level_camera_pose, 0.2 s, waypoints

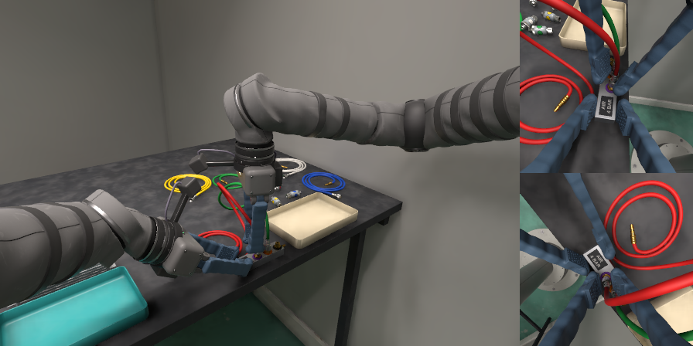R -7 345 488, 0 100 0, -23 0 97, 14. L -37 372 465, 64 59 49, 61 0 -79, 27. Camera 396, 1 39 92, 100 -1 0
R498586372500600500477500597014 L491593366564559549561500421027

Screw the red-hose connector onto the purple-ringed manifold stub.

R499586371500600500427500568021 L491593366564559549561500421017
